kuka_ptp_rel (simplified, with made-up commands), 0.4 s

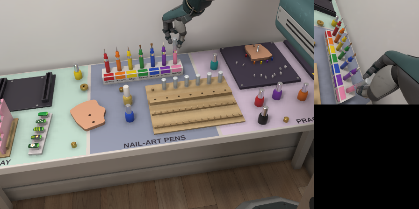R joints -36 60 110 -27 0, 475 322 115, 0 0 -100, 81 59 0, 10, tips 15 29 124, 15 65 126, 7 44 66. Torso joints 825. Base. Camera -391 500 674, 72 -9 -68, -17 -98 -5

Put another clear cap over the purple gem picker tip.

PTP_REL {A1 -2.36, A2 -3.67, A3 3.28, A4 0.39, A5 0.08}
GRIP(10.6)
SET_middle({middle_x 0.0, middle_y -0.6, middle_z 3.3})
